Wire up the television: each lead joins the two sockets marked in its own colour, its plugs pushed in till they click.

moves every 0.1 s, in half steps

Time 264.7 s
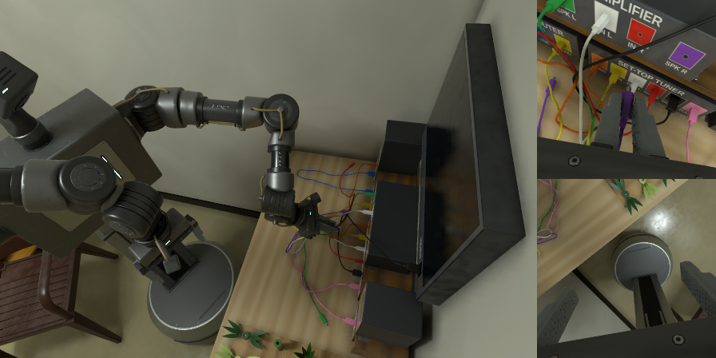C553 R433654313500600500433500425110e368560304 L525726359577564498497500400013e491644409

L485498376500518500500e488492412
L485500374500518500500
L484500372500518500500
L484500372500518500500e481512431
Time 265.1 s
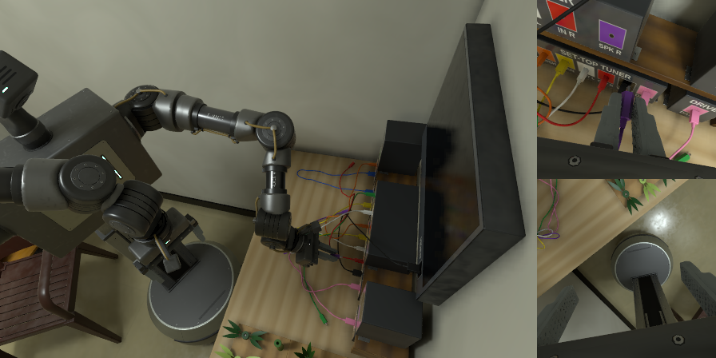C553 R433654314500600500433500425110e368559304 L523726335576564489486501401013e488644392

L485498374498518500500e472510431
L485498376498518500500
L488498379498518500500
L500500393500516500500
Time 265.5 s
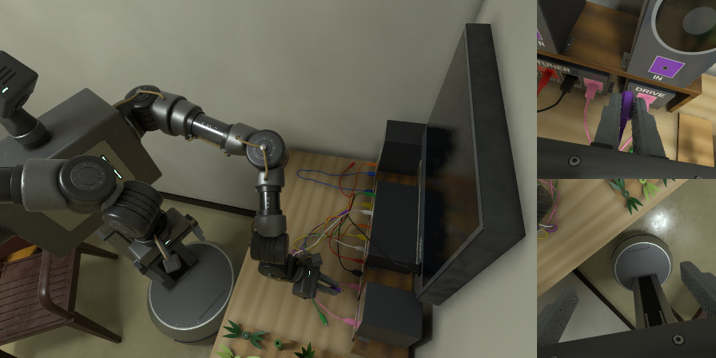C553 R432654314500600500433500425110e368559304 L520726313574564481476500403013e482645377

L517504413500512500500
L533512442
L540518469
L531516490
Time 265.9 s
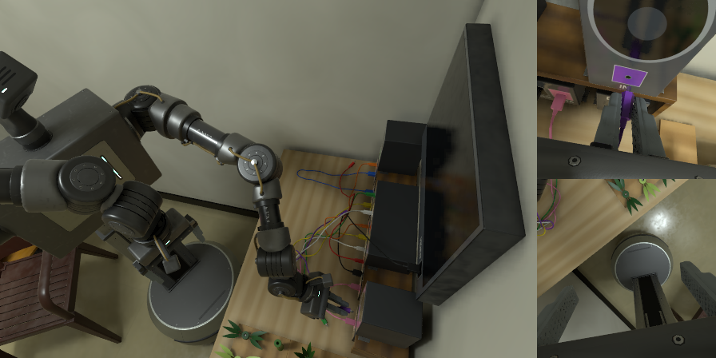C553 R432654313500600500433500425110e368559304 L526728300573565478470501404013e477647369

L516508500
hold
hold
hold
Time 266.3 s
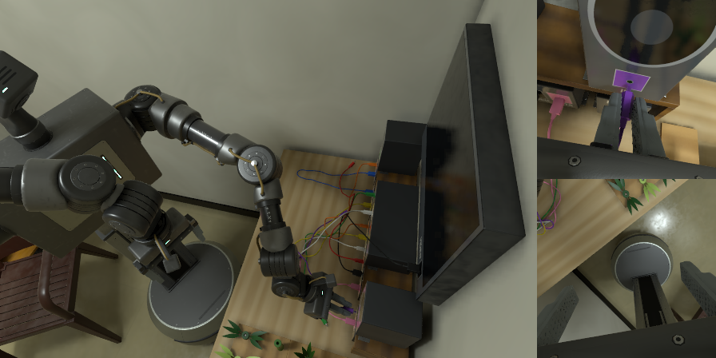C553 R432654313500600500433500425110e368559304 L527729300573564477470500404013e477648369

hold
hold
L499500502
hold
hold
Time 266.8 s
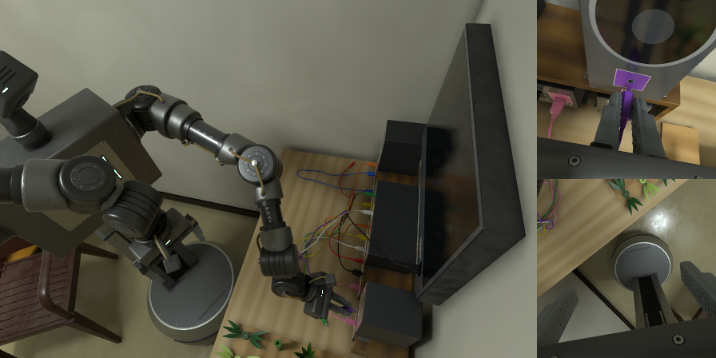C553 R433654313500600500433500425110e368559304 L527729300573565478470500404013e477648369

hold
L507500496
L515500494500502500500
L519500493
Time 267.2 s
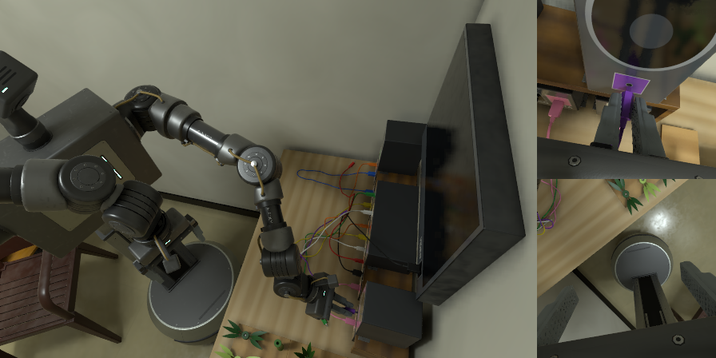C553 R432654313500600500433500425110e368559304 L529729300573565477470500405013e477648369

L517498496
L514498497
hold
hold
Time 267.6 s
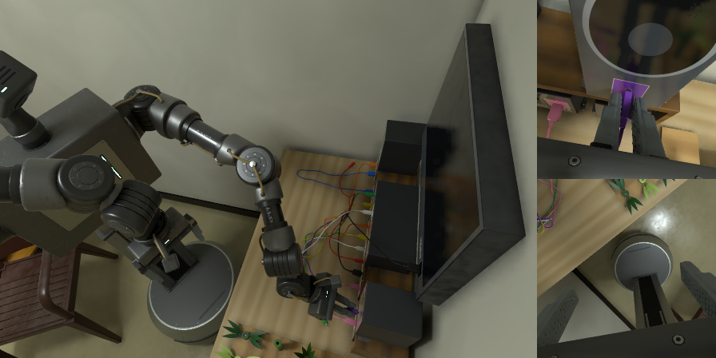C553 R432654314500600500433500425110e368559304 L530729299572565477469500405013e477649368

hold
hold
L516500496
L523500492
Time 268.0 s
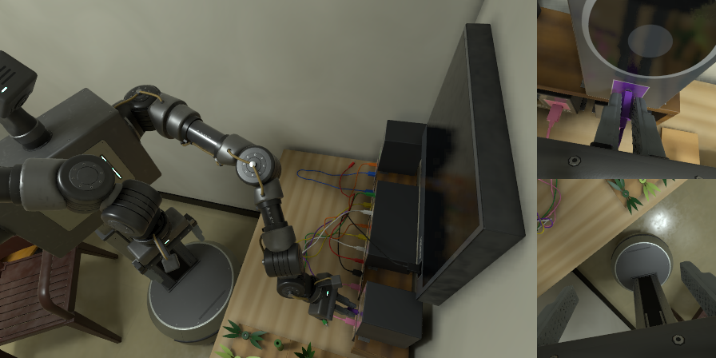C553 R432654314500600500433500425110e368559304 L531729299572565477469500405013e477649368

L525500492
L525500492
hold
L523500494
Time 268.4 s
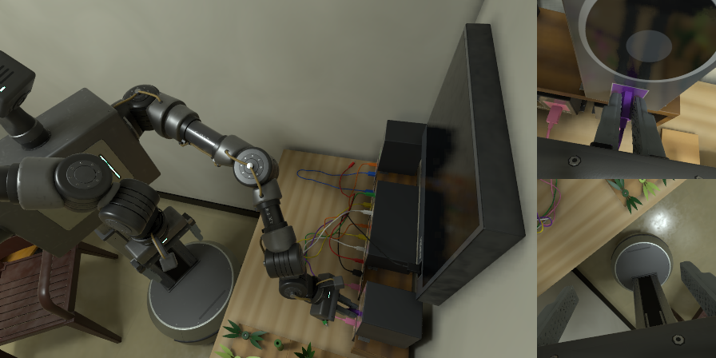C553 R431654314500600500433500425110e368559304 L531729299572566478469501405013e476649367

L514500497
L506500499
L500500500
L496500501
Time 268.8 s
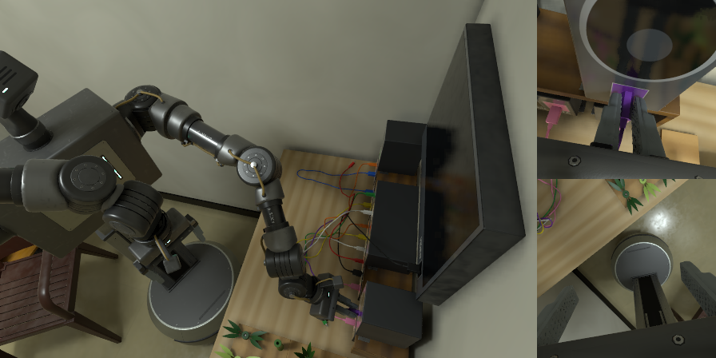C553 R433654313500600500433500425110e368559304 L531729299573565477470500405013e477649368

hold
hold
hold
hold
L496500501500500500515
